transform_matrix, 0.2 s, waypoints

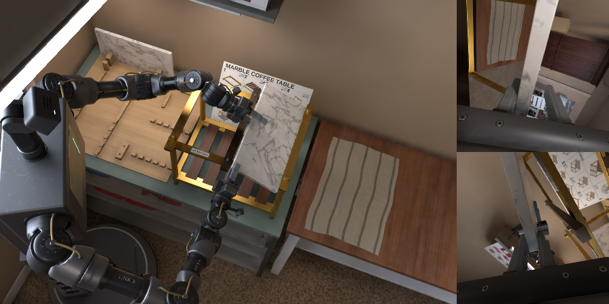R 639 20 430, 50 87 0, -35 20 -92, 16. L 767 189 431, 78 -47 -41, 35 -20 91, 41. Base. Camera 414 -685 1849, 13 47 -87, 98 -17 5
right matrix: 0.795 -0.349 0.496 0.639 -0.455 0.196 0.868 0.020 -0.400 -0.917 -0.003 0.430; gripper: 0.016
left matrix: 0.509 0.354 0.784 0.767 0.861 -0.204 -0.467 0.189 -0.005 0.913 -0.409 0.431; gripper: 0.041
base: 0.000 0.000 0.000

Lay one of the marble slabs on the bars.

right matrix: 0.788 -0.359 0.500 0.638 -0.454 0.208 0.866 0.019 -0.415 -0.910 0.001 0.435; gripper: 0.000
left matrix: 0.497 0.382 0.779 0.743 0.867 -0.203 -0.454 0.241 -0.015 0.902 -0.432 0.448; gripper: 0.036
base: 0.000 0.000 0.001
